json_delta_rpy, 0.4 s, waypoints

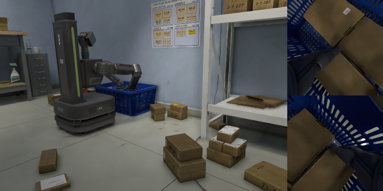R 513 -42 101, -1 70 -71, 1 -71 -70, 23, tips 58 74 73, 26 105 95, 5 113 100, -17 106 96, -38 90 83. L 515 33 102, -4 -71 -71, -4 -71 71, 23, tips 58 -74 73, 26 -105 94, 4 -113 99, -17 -106 96, -39 -89 82. Base. Camera -982 -1612 673, 72 66 -22, 67 -74 -3

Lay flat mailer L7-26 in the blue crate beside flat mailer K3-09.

{"right": {"position": {"x": -0.8, "y": 6.5, "z": -33.2}, "rotation": {"roll": 1.1, "pitch": -0.1, "yaw": -0.4}, "grip": 0.09, "thumb": {"thumb_x": 0.3, "thumb_y": -0.1, "thumb_z": 0.0}, "index": {"index_x": -0.9, "index_y": -11.4, "index_z": 4.8}, "middle": {"middle_x": 0.0, "middle_y": -0.7, "middle_z": -0.4}, "ring": {"ring_x": 0.0, "ring_y": -1.9, "ring_z": -0.1}, "little": {"little_x": 2.4, "little_y": -8.6, "little_z": 4.5}}, "left": {"position": {"x": -1.5, "y": -5.5, "z": -34.1}, "rotation": {"roll": -1.1, "pitch": -0.1, "yaw": 0.5}, "grip": 0.10, "thumb": {"thumb_x": -0.3, "thumb_y": -0.1, "thumb_z": 0.2}, "index": {"index_x": -1.5, "index_y": 11.2, "index_z": 5.4}, "middle": {"middle_x": -0.1, "middle_y": 0.1, "middle_z": 0.0}, "ring": {"ring_x": 0.3, "ring_y": 1.6, "ring_z": 1.3}, "little": {"little_x": 2.7, "little_y": 7.2, "little_z": 4.3}}, "base": {"forward": 0.0, "left": -0.1, "turn_left": 0.0}}
